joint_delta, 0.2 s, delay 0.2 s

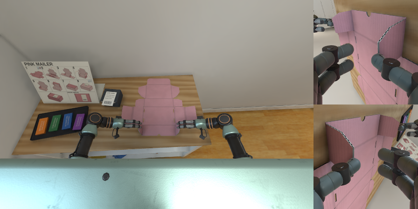R joints -12 20 95 81 -80 -103, 365 -145 89, 8 87 -49, -13 50 86, 21, tips 0 -15 143, 12 23 146, -12 23 146. L joints -11 15 96 76 -82 -102, 366 116 89, 7 -87 -49, 14 50 -86, 22, tips 0 16 143, 12 -23 147, -12 -23 147. Torso joints 825. Base. Head 0 60. Camera 118 0 770, 50 0 -86, 0 -100 0

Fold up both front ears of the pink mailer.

R451464542469572401514t500485504i500500500m500500500 L453461538463561397514t500514503i500500500m500500500 B500500500
